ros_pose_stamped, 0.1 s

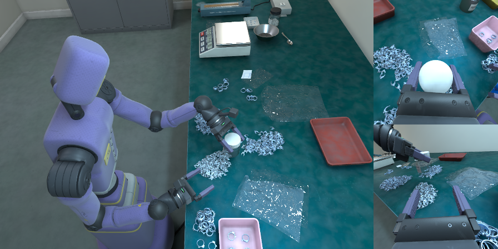R 415 -67 80, 82 57 0, 57 -82 0, 68. L 529 53 118, 61 -55 -56, -67 -74 -1, 55. Camera 434 -489 881, -8 64 -77, 100 3 -8
right_pose: {position: {x: 0.4150, y: -0.0666, z: 0.0802}, orientation: {x: -0.675, y: -0.213, z: -0.674, w: 0.212}}
right_gripper: {position: 0.0680}
left_pose: {position: {x: 0.5289, y: 0.0525, z: 0.1181}, orientation: {x: 0.824, y: -0.320, z: 0.438, w: 0.167}}
left_gripper: {position: 0.0550}

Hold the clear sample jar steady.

right_pose: {position: {x: 0.4249, y: -0.0598, z: 0.0795}, orientation: {x: -0.675, y: -0.213, z: -0.674, w: 0.212}}
left_pose: {position: {x: 0.5071, y: 0.0063, z: 0.1184}, orientation: {x: 0.803, y: -0.369, z: 0.426, w: 0.193}}
left_gripper: {position: 0.0455}
